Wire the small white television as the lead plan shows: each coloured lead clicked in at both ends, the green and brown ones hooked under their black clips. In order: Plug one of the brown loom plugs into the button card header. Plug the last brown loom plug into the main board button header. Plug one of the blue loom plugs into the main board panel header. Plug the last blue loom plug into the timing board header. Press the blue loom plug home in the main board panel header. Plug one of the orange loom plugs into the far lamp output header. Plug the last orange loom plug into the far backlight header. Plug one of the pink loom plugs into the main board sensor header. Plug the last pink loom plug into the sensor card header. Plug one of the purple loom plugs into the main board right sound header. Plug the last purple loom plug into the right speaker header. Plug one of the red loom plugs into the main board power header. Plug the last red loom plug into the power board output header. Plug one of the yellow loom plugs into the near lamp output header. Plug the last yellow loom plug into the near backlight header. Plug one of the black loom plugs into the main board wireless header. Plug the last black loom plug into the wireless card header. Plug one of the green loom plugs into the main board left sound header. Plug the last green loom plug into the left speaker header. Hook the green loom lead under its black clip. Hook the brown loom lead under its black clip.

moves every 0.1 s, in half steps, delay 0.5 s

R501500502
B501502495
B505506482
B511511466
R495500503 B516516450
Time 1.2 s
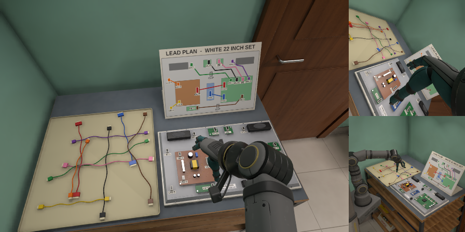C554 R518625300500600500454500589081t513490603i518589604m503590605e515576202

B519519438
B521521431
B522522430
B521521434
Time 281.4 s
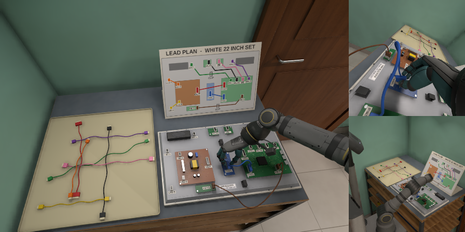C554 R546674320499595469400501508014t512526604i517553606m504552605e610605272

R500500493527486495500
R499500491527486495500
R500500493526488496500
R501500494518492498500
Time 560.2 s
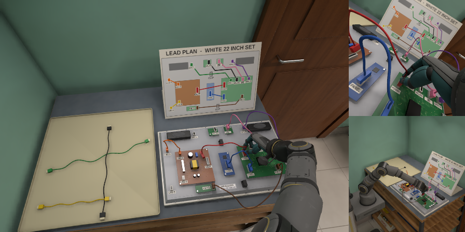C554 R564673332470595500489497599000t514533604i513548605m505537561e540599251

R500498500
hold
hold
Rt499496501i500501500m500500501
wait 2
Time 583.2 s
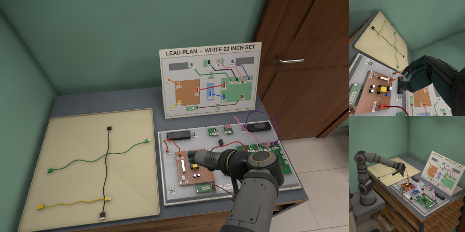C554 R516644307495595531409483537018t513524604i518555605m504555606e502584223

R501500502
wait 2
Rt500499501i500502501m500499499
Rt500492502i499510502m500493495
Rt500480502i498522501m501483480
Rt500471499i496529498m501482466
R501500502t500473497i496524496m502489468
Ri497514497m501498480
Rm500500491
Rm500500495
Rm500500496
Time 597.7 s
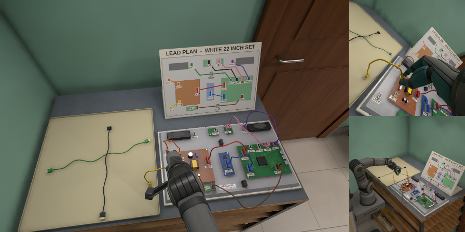C554 R496654307489599506493494600001t512530605i514550606m505538552e526588206

R532550506494500539500
R522550505496500528500
R511544503498500515500
R506536501
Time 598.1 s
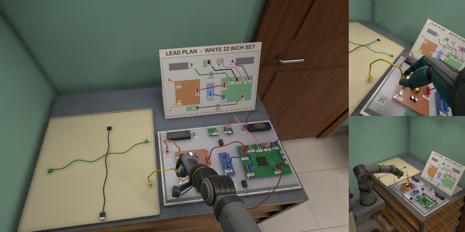C554 R502661308458591502495495600002t512530605i514550606m505538552e545596210

R501524502
Rt504516494
hold
hold
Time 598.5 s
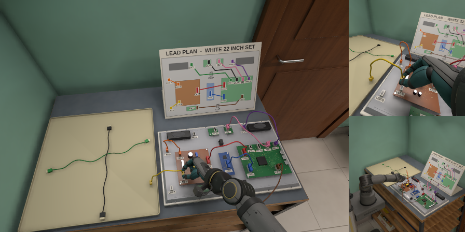C554 R506668308440580500496497600002t512530605i514550606m505538552e556605212

hold
hold
hold
hold
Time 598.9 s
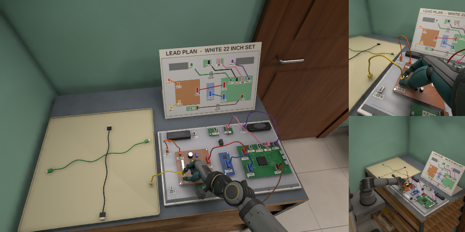C554 R507673309438578500496497600002t512530605i514550606m505538552e559608213

R500502500504498500500
R500504500507498500500
R502506499507498500500
R501506502
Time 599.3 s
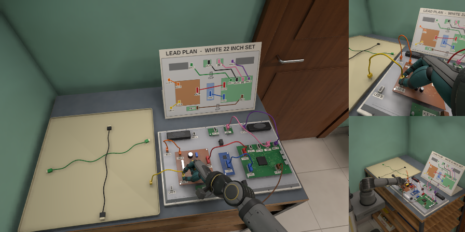C554 R507673309438579500496497600001t514530605i514550606m505538552e559608214

R501506502503498501500
R498508501t501516495
R500508500503498501500
R500506500503498501500
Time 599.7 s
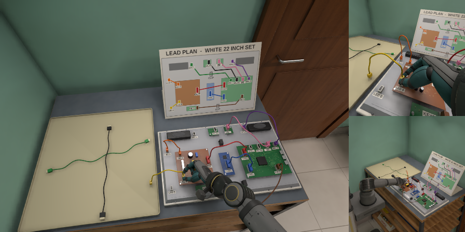C554 R507673309438579502496494600001t514530605i514550606m505538552e560609213

R498506501
hold
R498504501
hold
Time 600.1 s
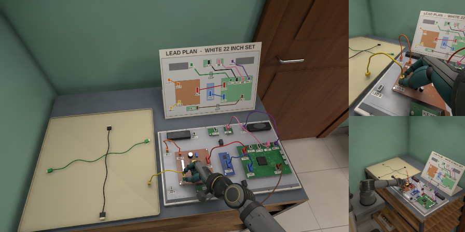C554 R507674309438578503495493600001t514530605i514550606m505538552e561611213

hold
hold
R498504501t500519493i503481492
R498506501502498499500t501526488i504474487m500500501
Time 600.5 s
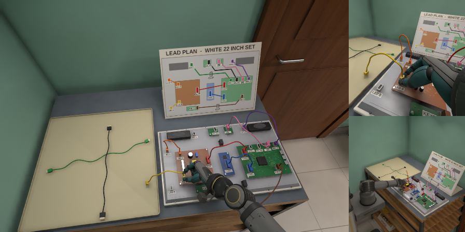C554 R507675309438578503494491599001t514530605i514550606m505538552e562612213

R497508499504498500500t501528487i505473486
R497510499
R497510499503498501500
hold
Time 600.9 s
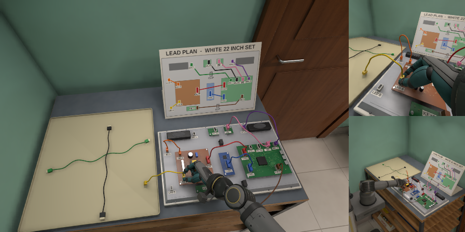C554 R507675309438578503494491599001t514530605i514550606m505538552e562612213

hold
hold
hold
hold
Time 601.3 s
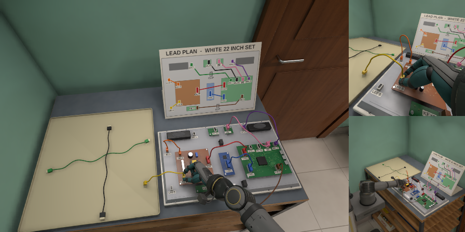C554 R507675308438578504493489599001t514530605i514549606m505538553e562613212

hold
R494506501500498493500t501530485i506470484m500500499
R493508500502498487500i506469483
R493512500503496486500t501531485
R494516499506496491500t501531484
R496518500507494496500
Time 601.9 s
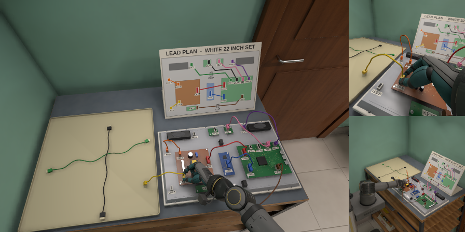C554 R507675308437578504493489599001t514530605i514549606m505538553e563614212

R496518500509494499500
R496516500
hold
Rt500529485
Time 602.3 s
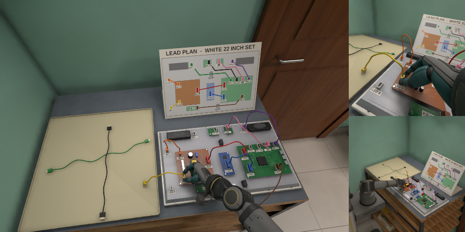C554 R507675308442581505491488599001t514530605i513549606m505538552e561612212

hold
hold
hold
R496510500
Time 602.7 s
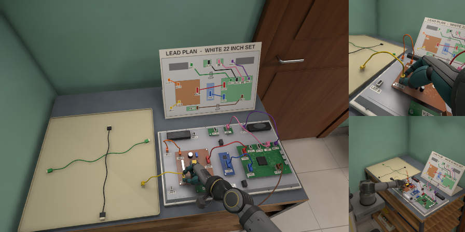C554 R507677308442581507488483598000t514532605i513550606m505538552e563614212

hold
hold
R498504501
R500500500500500500500t499529486i507468482
R500498500
R500500500
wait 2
Rt499516494i503482493
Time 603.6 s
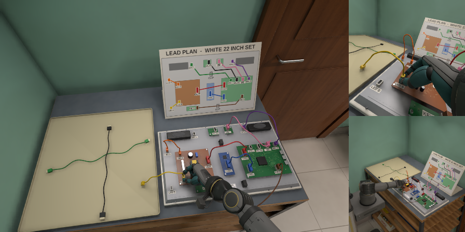C554 R507677308442581507488483598000t514532605i513550606m505538552e563615212

Rt501500500i500499500
Rt500499500i500501500
Rt500498500i500501500
Rt499498499i500501499
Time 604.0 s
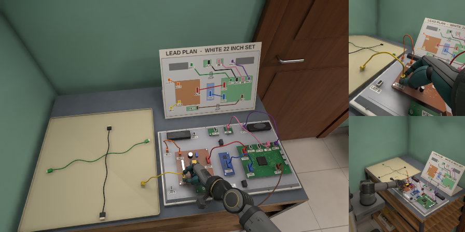C554 R507676308442581507488483598000t513531605i513550606m505538552e563615211

Rt500497499i500501499
Rt499494500i500504499m500499504
Rt499495500i500504499m500500504
Rt499497500i500502499m500499507
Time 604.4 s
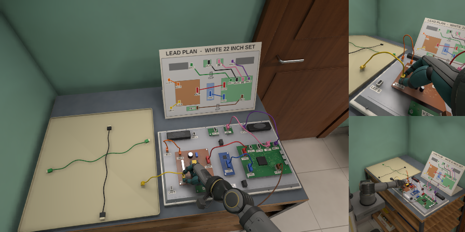C554 R507676308442581507488483598003t514530605i513552607m505538552e563615211

Ri500499500m500500504
Rm500501503
Rm500500502
Rm500500502
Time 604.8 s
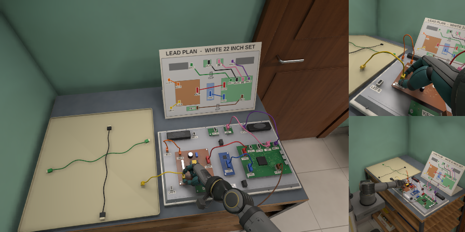C554 R507677308442581507488483598007t514527604i513554606m505538553e563615211

Ri500499500
Rm500500502
hold
R501498502t500498500i500502500
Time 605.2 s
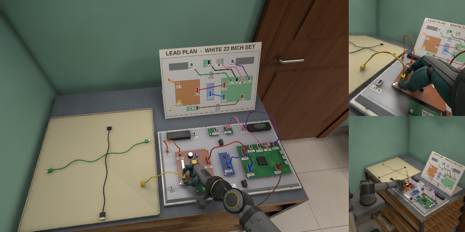C554 R507677308442581507488483598010t513524604i513556605m505538559e563615211

R507488500
R512472500
R516452499500502496500
R516434499499502491500
R512418500499502487500
R503410501498502482500
R478418502496504474500
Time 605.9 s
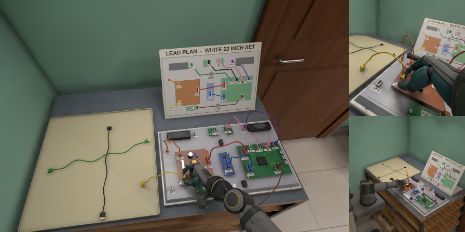C554 R508675308442581507488483598012t513522604i513556605m506537562e563614210

R448432504495504465500
R419452505494506459500
R399472503494506456500
R384496498495506454500e371430523
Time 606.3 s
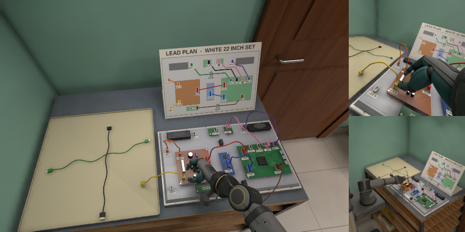C554 R510665308447584508489484598012t513522604i513557606m506537562e559610207

R376516494495506454500
R375532492493504455500
R380544492494504459500
R390556493495504465500
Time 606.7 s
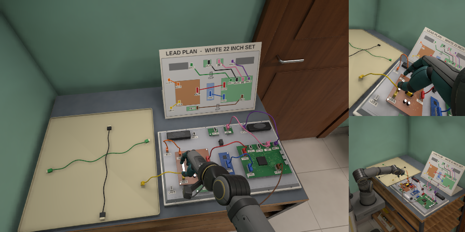C554 R502653308465593507489489599012t513522604i513557606m506537562e544596205

R401566492497504472500
R424572495499502479500
R449574496499502487500
R479570501500502493500
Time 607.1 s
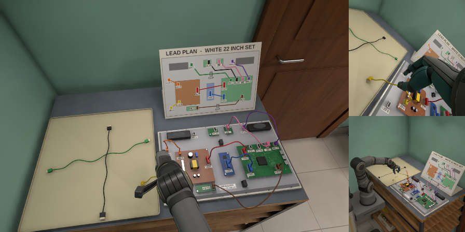C554 R484656307491600504490496599012t513522604i513557606m506537562e522586210

R501564502
R508544502
R507524500
hold
